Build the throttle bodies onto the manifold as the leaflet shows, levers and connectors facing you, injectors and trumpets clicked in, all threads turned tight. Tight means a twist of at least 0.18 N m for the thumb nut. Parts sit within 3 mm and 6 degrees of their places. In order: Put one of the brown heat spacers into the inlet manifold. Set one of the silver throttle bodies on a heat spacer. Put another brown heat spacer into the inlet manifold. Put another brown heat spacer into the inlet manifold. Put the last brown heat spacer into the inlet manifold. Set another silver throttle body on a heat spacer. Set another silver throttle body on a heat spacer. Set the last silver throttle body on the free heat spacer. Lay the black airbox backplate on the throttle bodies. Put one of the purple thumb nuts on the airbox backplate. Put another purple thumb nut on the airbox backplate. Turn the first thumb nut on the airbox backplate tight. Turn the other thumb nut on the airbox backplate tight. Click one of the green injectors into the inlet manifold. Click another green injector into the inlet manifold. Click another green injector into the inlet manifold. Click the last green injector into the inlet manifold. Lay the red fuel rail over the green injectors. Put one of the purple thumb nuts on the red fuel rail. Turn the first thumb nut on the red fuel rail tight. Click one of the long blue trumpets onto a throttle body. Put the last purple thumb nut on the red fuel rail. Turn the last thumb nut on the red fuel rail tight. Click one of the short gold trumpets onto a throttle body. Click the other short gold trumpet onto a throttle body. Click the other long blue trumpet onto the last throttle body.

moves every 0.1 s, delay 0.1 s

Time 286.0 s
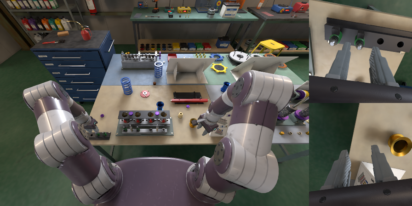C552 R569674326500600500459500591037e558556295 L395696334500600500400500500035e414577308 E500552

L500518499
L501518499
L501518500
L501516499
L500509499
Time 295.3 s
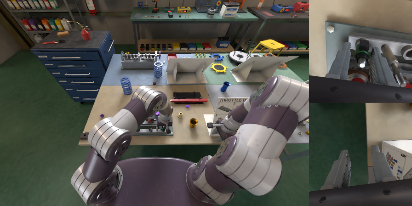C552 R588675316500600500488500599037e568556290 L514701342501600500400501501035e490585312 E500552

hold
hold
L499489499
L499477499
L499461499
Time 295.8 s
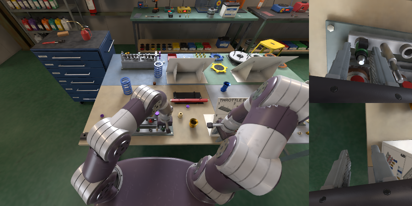C552 R588675316500600500488500599037e568556290 L514698342501600500400501501035e490584312 E500552

L497451499
L488452498
L477461497
L462475496
L450487495
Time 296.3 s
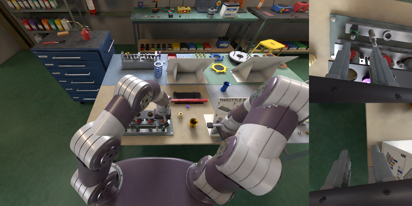C552 R588675317500600500488500599037e568556290 L508677341501600500400501501035e482568305 E500552

L442496493
L439499493
L438499492
L438499492500499501500
L438500492
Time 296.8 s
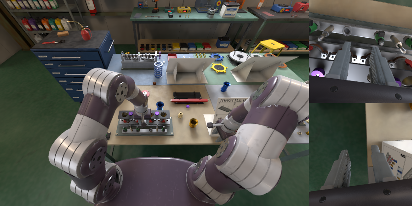C552 R588675317500600500488500599037e568556290 L478675339502600500400502501035e466560302 E500552

L438500493
L438500492
L438500492
L438499492
L438500493499499502500
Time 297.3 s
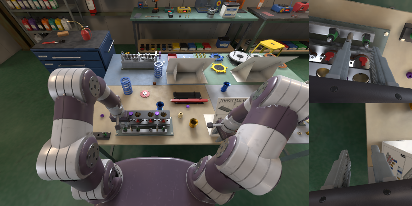C552 R588675317500600500488500599037e568556290 L446675336502600500400502501035e448557301 E500552

L437500493
L438500493
L441502493
L446507493
L461519494
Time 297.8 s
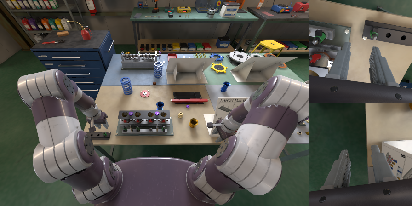C552 R589674317500600500488500599037e569556290 L415676333502600500400502500035e431559299 E500552

L477530496
L490529498
L497521499
L500511499
L501504498501500501500
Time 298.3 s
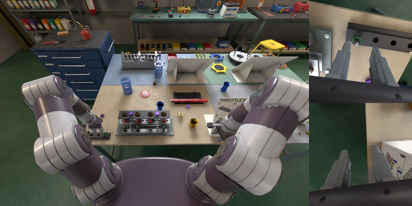C552 R589674316500600500488500599037e569556290 L407688332501600499400501500035e422568304 E500552

hold
L500499499
L500500500
L501506503
L503512505
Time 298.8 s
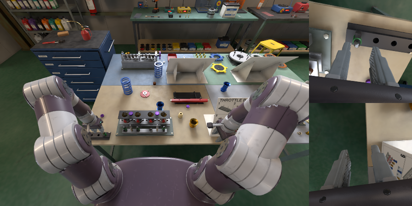C552 R589674317500600500488500599037e569556290 L407689332500600500400500500035e422569305 E500552

L503518507
L503521506
L502521503
L501520501
L500519499
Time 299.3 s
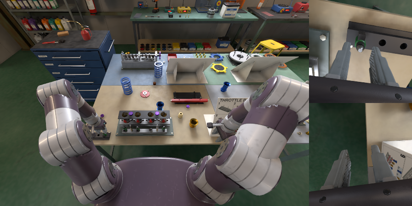C552 R589674316500600500488500599037e569556290 L408699335500600500400500500035e421577310 E500552

L500518499
L500517499
L500516499
L500510499
hold
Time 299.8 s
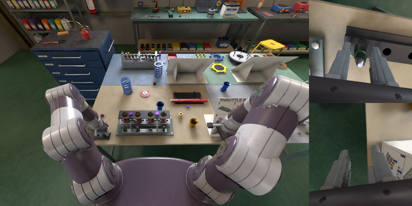C552 R589674316500600500488500599037e569556290 L408709335500600500400500500035e419586314 E500552

hold
hold
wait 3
L501499499
hold
hold
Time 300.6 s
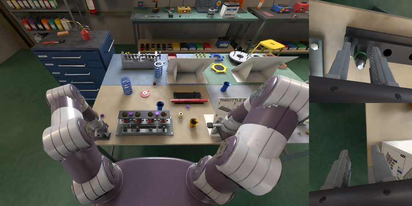C552 R589674316500600500488500599037e569556290 L408709335500600500400500500035e419586314 E500552

hold
L500499500500500500465
hold
hold
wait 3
L500489499
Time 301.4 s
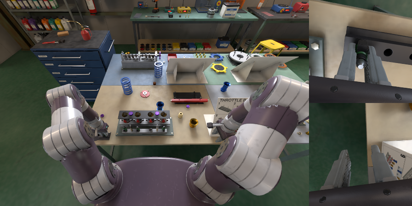C552 R589674316500600500488500599037e569556290 L408709335500600500400500500020e419586315 E500552

L500476499
L500461499
L500450499
L501443499
L503441499
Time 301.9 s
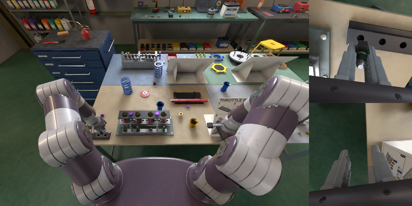C552 R589674316500600500488500599037e569556290 L408694335499600501400499500020e422573309 E500552

L511448500
L522459502
L537474504
L550486505
L558494506500499499500
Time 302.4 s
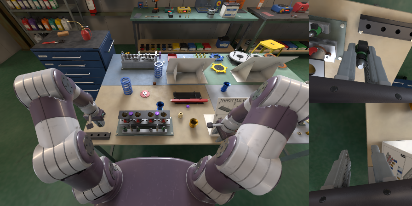C552 R589674317500600500488500599037e569556290 L417671336499600500400499500020e433557298 E500552

L562498506
L563500505
L562500506
L563500506
L564500506
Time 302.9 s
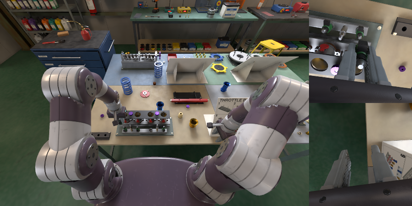C552 R588675317500600500488500599037e568556290 L449670339499600500400499499020e449555299 E500552

L565500506
L563500506
L557504505
L549510504
L535522503
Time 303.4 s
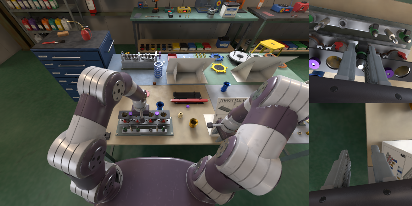C552 R588675317500600500488500599037e568556290 L483671343499600500400499499020e468560303 E500552

L520534502
L509541500
L502542499
L500532499
L499521499
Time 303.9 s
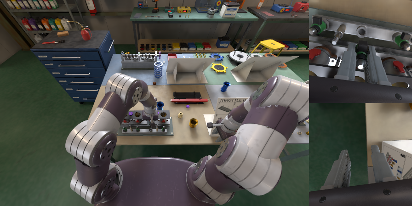C552 R588675316500600500488500599037e568556290 L491688344500600499400500499020e475571311 E500552

L499510499
hold
hold
hold
hold
L499506496
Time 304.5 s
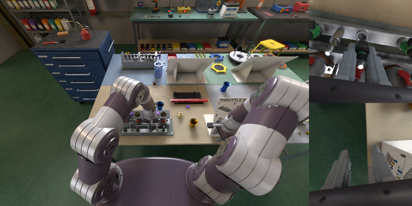C552 R588675316500600500488500599037e568556290 L491694344500600500400500499020e476575313 E500552

L498511493
L498512494
L498510496
L499509498
L499508499
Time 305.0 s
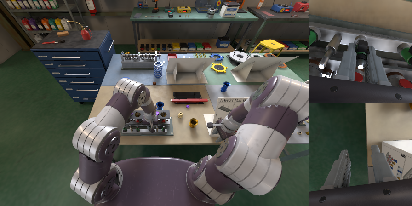C552 R588675316500600500488500599037e568556290 L491699342500600500400500499020e477579314 E500552

L500508499
L499508499
L499508499
L499510499
hold
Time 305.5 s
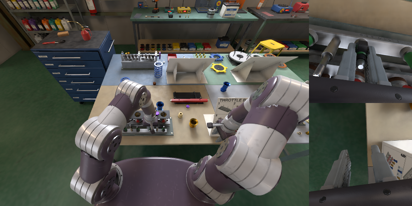C552 R588675317500600500488500599037e568557291 L491702342500600500400500499020e477582316 E500552

L499510500
hold
hold
L499506500
L500503500
L500500500
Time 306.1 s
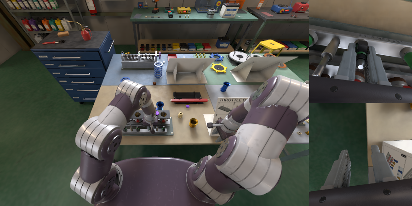C552 R588675317500600500488500599037e568557291 L491702342500600500400500499020e477582316 E500552

L500497500
hold
L500496500
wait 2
L500496500501500500515
hold
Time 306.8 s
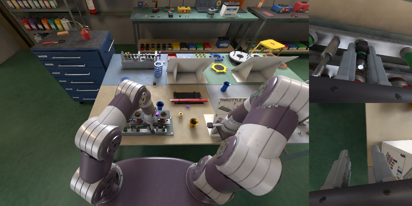C552 R588674316500600500488500599037e568556290 L491702341500600500400500499020e477581315 E500552

hold
hold
hold
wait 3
L498500498
hold
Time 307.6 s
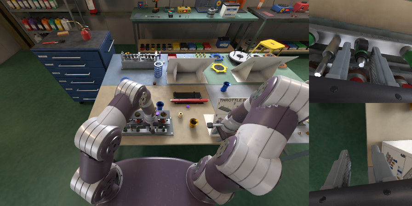C552 R588675316500600500488500599037e568556290 L491701342500600501400500499035e477581315 E500552

hold
hold
R499488499 L500490499
R499475499 L500479499
R499459499 L499464499
R499447500 L497453499500499500500
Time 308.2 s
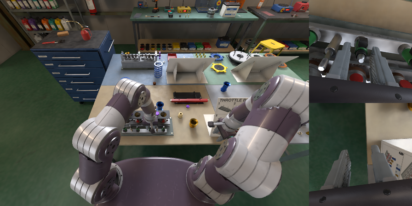C552 R588670316500600500488500599037e566553287 L491697341500600501400500499035e476577313 E500552

R499441500 L490451498499496501500
R500444500 L481458495499493501500
R500457500 L467471492500489500500
R500472500 L456482489500485500500
R499486500 L448490487499482500500
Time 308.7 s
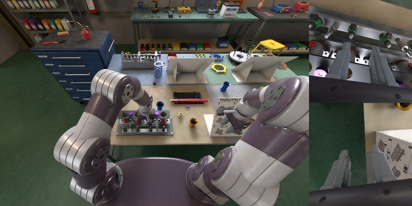C552 R588643317500600501488499599037e555543273 L483676340500600501401500489035e468561303 E500552

L445493487499480500500
L444495486499480501500
L443495485499480501500
L442495485500479501500
L441495485500479501500
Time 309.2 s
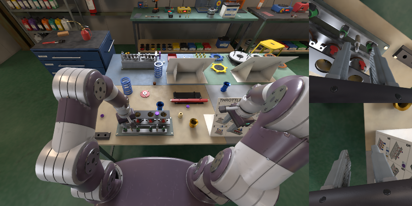C552 R588640317500600500488500599037e554542272 L452672333501600500412501453035e449554296 E500552

L444495486499480501500
L450496487499482502500
L464497490500487502500
L478498494500492502500
L489499497
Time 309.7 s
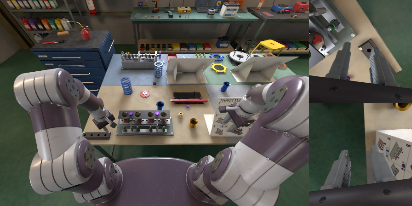C552 R589640317500600500488500599037e555542272 L430670327501600501429501430035e439553293 E500552

hold
hold
L499499500500500500500
hold
hold
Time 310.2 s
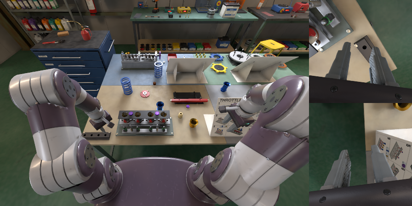C552 R588640317500600500488500599037e554542272 L427670327500600500431500428035e438553292 E500552

hold
hold
R501500499 L501500499
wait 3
B500498501
B502492503
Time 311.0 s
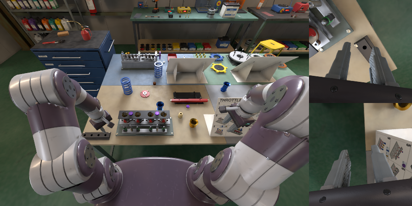C552 R589640317500600500488500599037e555543272 L427670327500600500431500428035e438553292 E500552

B504484505
B506475508
B508466511
B510458514
B512451516
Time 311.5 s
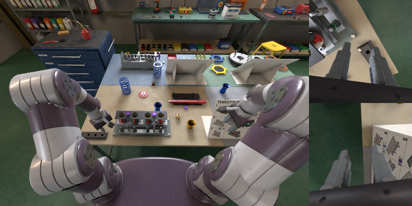C552 R589640317500600500488500599037e556543272 L428670327500600500431500428035e440553293 E500552

B513445519
B515439521
B516435522
B517433522
B517431523
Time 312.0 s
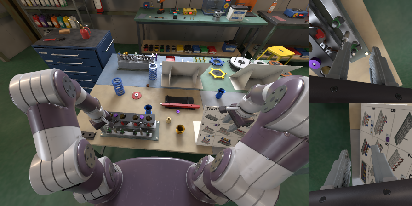C552 R589640317500600500488500599037e555543272 L427670327500600500431500428035e439553293 E500552

B517430523
B517430523
B517432523
B516435522
B515439521
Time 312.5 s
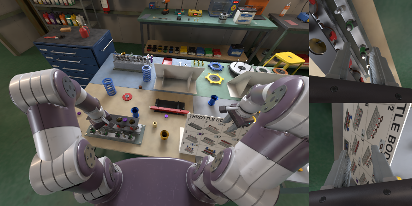C552 R589640317500600500488500599037e554543272 L427670327500600500431500428035e438553293 E500552

B514444519
B512450517
B510457514
B508465511
B507473509
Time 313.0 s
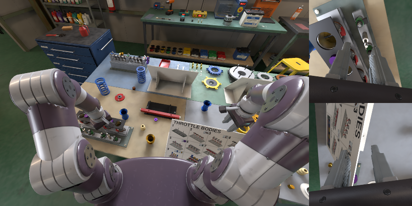C552 R588640316500600500488500599037e553543272 L426670327500600500431500428035e437553292 E500552

B505481507
B502490503
hold
hold
hold
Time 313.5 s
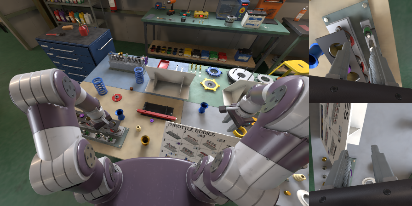C552 R588640316500600500488500599037e554542272 L426670327500600500431500428035e437553292 E500552

hold
hold
L509500506500498500508
L517501513500496500500
L528502522500494500500
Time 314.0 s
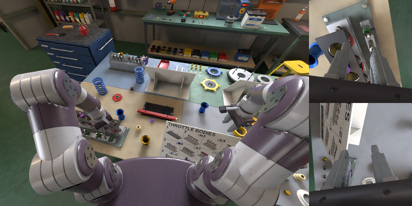C552 R589640317500600500488500599037e555543272 L428670328500600500432500427043e439553293 E500552

L538502530500492500500
L545503534500490500500
L547503536501489499500
L547503536501490499500
L546503536501490499500
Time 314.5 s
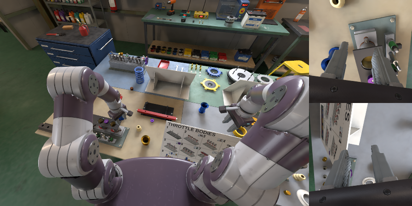C552 R589640316500600500488500599037e554543272 L448672343499600499444499417043e449558303 E500552

L547503536501490499500
L547503537501489499500
L547503536501489499500
L546504535501490499500
L545505535501490499500
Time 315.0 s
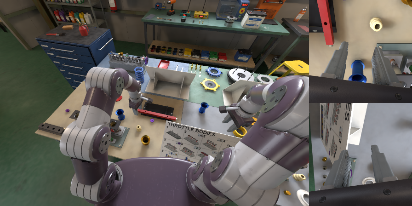C552 R589640316500600500488500599037e554543272 L472673362499600499460499408043e462567314 E500552

L543508534501491499500
L535516528502493499500
L524525521502495499500
L513533513501497499500
L506536508
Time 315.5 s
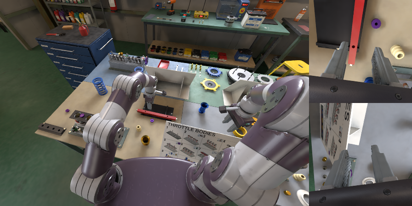C552 R589640316500600500488500599037e554543272 L492681378499600499474499404043e473584324 E500552

L501529504
L500518502
L499508501
L499502500
hold
